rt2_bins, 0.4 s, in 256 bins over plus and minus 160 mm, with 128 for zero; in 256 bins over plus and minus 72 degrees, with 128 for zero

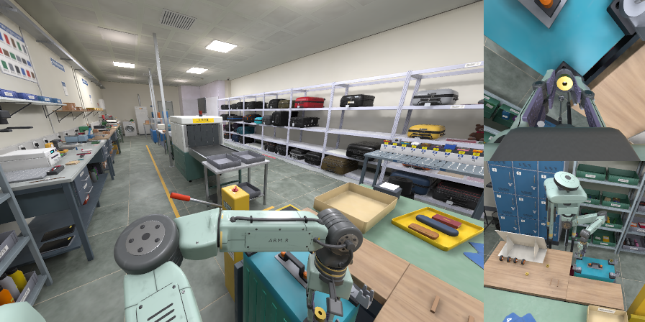R 580 72 50, 0 0 -100, 33 -94 0, 32. Base. Head 37 17. Camera 230 56 535, 76 58 -29, 61 -80 0

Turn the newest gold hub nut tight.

0 128 128 128 128 128 211 186 128 128 128 128 128
